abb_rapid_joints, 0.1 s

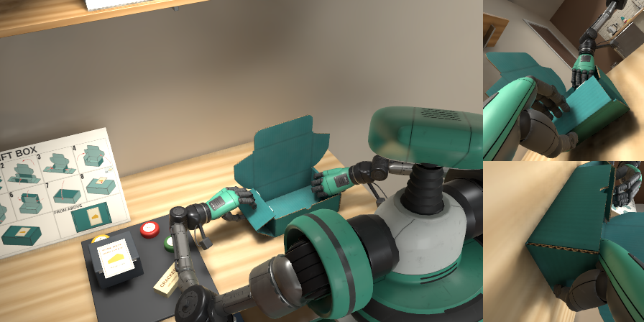R joints 44 56 -63 109 57 -27 -55, 521 -119 884, 71 0 -70, 0 100 0, 4, tips 14 38 124, 20 57 123, 5 58 124, -12 58 121, -28 59 109. L joints 32 44 -31 77 132 -70 -97, 496 158 931, 16 -69 -71, 0 72 -70, 31, tips 15 -23 125, 21 -69 125, 4 -69 125, -12 -70 121, -28 -72 109. Torso joints 297. Base. Camera -448 554 1912, 73 -30 -61, -41 -91 -4
T_ROB_R: MoveAbsJ [44.4,56.3,-63.4,109.2,57.3,-27.1,-55.5], vmax, fine, tool0;
T_ROB_R: g_MoveTo 4.4;
T_ROB_R: Set_thumb [13.9,37.8,123.6];
T_ROB_R: Set_index [20.4,56.7,123.4];
T_ROB_R: Set_middle [4.5,57.6,124.1];
T_ROB_R: Set_ring [-12.3,58.4,121.3];
T_ROB_R: Set_little [-28.0,59.2,109.5];
T_ROB_L: MoveAbsJ [32.0,43.8,-30.7,77.0,132.4,-70.5,-97.5], vmax, fine, tool0;
T_ROB_L: g_MoveTo 30.9;
T_ROB_L: Set_thumb [14.6,-23.2,124.8];
T_ROB_L: Set_index [20.9,-69.3,125.0];
T_ROB_L: Set_middle [3.7,-68.9,125.2];
T_ROB_L: Set_ring [-12.4,-69.9,121.4];
T_ROB_L: Set_little [-27.9,-72.0,109.2];
Set_torso [297.2];
Set_base [0.0,0.0,0.0];

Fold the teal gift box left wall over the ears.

T_ROB_R: MoveAbsJ [43.0,56.1,-63.9,108.2,55.6,-24.3,-56.4], vmax, fine, tool0;
T_ROB_R: g_MoveTo 0.0;
T_ROB_R: Set_thumb [17.7,60.5,113.7];
T_ROB_R: Set_index [20.9,50.5,121.3];
T_ROB_R: Set_middle [3.9,53.1,122.8];
T_ROB_R: Set_ring [-12.1,56.8,120.8];
T_ROB_R: Set_little [-28.0,59.1,109.5];
T_ROB_L: MoveAbsJ [32.3,42.7,-31.9,81.3,130.8,-65.8,-94.7], vmax, fine, tool0;
T_ROB_L: g_MoveTo 30.0;
T_ROB_L: Set_thumb [14.9,-24.7,124.8];
T_ROB_L: Set_index [20.9,-69.8,125.5];
T_ROB_L: Set_middle [3.7,-68.6,125.2];
T_ROB_L: Set_little [-27.9,-72.2,109.2];
